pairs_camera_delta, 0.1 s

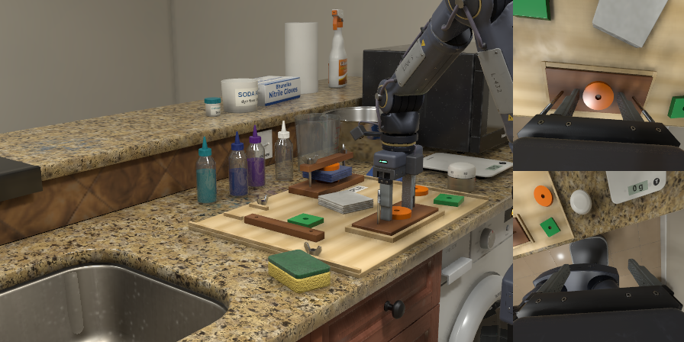R 589 -143 1426, 2 97 24, 79 -17 59, 110. L 275 74 1299, 2 97 25, 66 -20 73, 70. Base. Camera 1347, -2 -97 -24

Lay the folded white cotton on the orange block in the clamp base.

R: position x=+0 y=+0 z=+0 rotation rx=+0.1 ry=+0.0 rz=+0.0 | L: position x=-3 y=-11 z=-1 rotation rx=+0.1 ry=+0.0 rz=+0.1 | base forward=+0 left=+0 turn_left=+0.0
